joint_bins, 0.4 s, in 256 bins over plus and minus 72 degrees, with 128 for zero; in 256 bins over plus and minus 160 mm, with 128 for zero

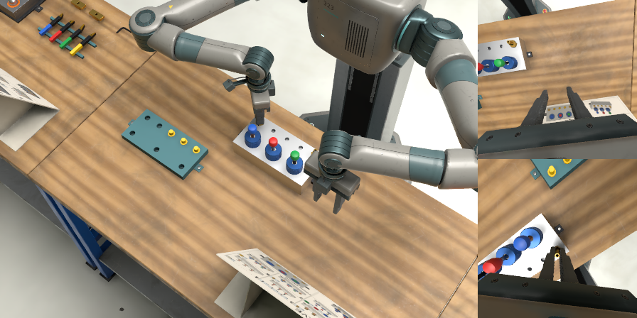R joints 82 32 -86 140 -95 95 151, 386 -106 86, 0 0 -100, -70 -72 -1, 12. L joints 107 47 -96 112 -78 91 -115, 552 241 212, 0 1 -100, 0 100 1, 48. Torso joints 737. Base. Camera 1227 569 1701, -37 -34 -86, -62 78 -4

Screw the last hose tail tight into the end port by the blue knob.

130 128 126 128 128 126 59 54 128 128 128 128 128 128 128 96 127 128 128 128
